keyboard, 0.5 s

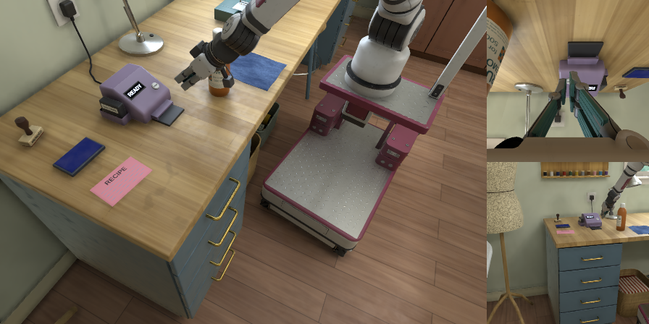R -136 532 716, -61 74 29, -43 0 -90, 5. Camera 856, 4 78 63, 100 -5 0

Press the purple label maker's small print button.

> a85 f12 w44 z3
